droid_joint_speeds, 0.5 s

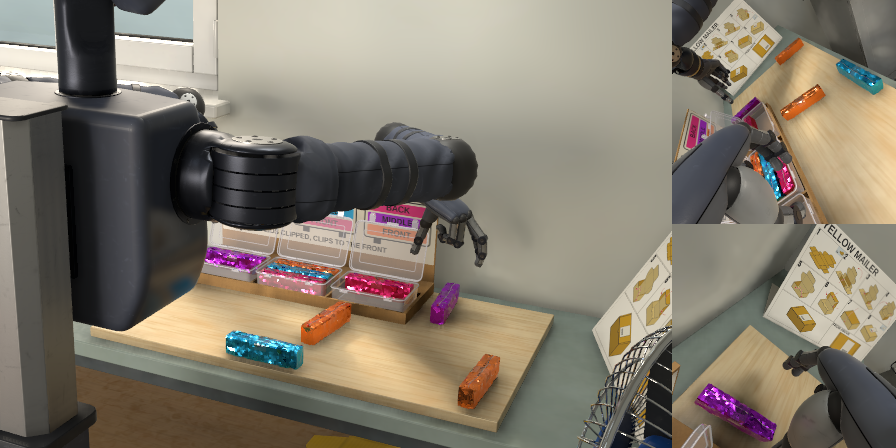R joints 85 31 -93 67 57 -104 121, 644 -316 140, 0 0 -100, 6 -100 0, 96, tips 15 -12 123, 24 106 124, 6 106 125, -10 40 67, -21 39 60. L joints 89 36 -94 85 119 -60 -53, 545 77 170, 0 -1 -100, 6 100 -1, 44, tips 15 -17 124, 23 -76 125, 7 -76 126, -10 -40 66, -21 -39 59. Torso joints 697. Base. Camera -897 -731 701, 88 36 -31, 39 -92 4

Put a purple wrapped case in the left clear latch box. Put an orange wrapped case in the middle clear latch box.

[-0.03, 0.00, 0.00, -0.01, -0.01, 0.03, 0.01, 0.25, -0.001, 0.035, 0.004, 0.000, -0.034, 0.004, 0.000, -0.025, 0.000, 0.000, 0.000, 0.000, 0.000, 0.000, 0.000, 0.01, -0.17, -0.08, 0.04, -0.08, 0.14, 0.17, 0.54, 0.000, 0.000, 0.000, 0.000, 0.000, 0.000, 0.000, 0.000, 0.000, 0.000, 0.000, 0.000, 0.000, 0.000, 0.000, 0.000, 0.000, 0.000, 0.000]
